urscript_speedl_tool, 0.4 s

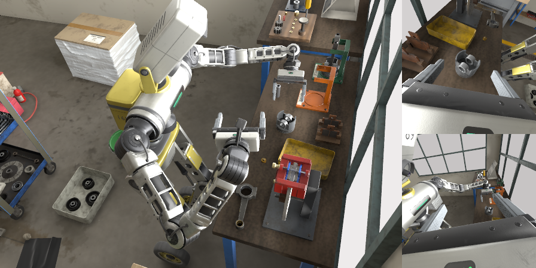R 41 739 672, 16 18 97, 99 -9 -15, 110. L 273 1093 1087, -17 57 -81, -98 1 21, 110. Base. Camera 1989, -8 76 64, 100 10 0

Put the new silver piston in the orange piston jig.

speedl(in_tool([0.000, 0.000, 0.000, 0.00, 0.00, 0.00]), a=5) # right
rq_move(0) # right
speedl(in_tool([-0.030, -0.004, 0.021, -0.06, 0.00, 0.01]), a=5) # left
rq_move(0) # left
set_base([0.000, 0.000, 0.000])
